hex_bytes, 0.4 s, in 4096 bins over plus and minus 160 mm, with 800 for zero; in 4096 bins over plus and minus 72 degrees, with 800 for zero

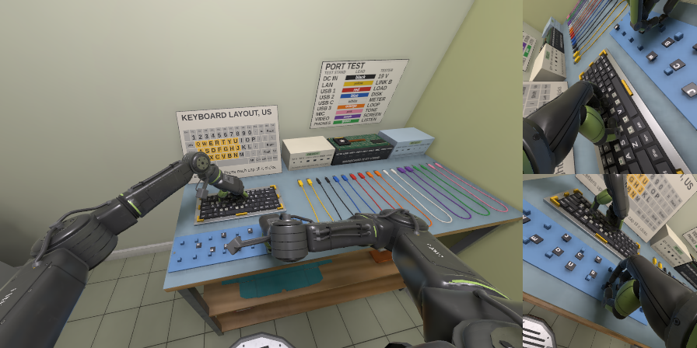R 17 495 273, 0 100 1, -18 -1 98, 4, tips 18 34 107, 18 60 108, 7 45 63, -10 42 57, -22 41 52. L -107 510 438, -9 99 7, -98 -8 -18, 13, tips 18 -26 106, 18 -65 104, 6 -43 74, -10 -40 66, -21 -39 59. Base. Camera 516, 0 64 77, 100 0 0

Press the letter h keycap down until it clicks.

79B8677EB8017FA79CFFF8008008008008008008008008007F58137ED8008008007F580D77C800800800D408008008007EA7D9826800800800800800800800800800800800800
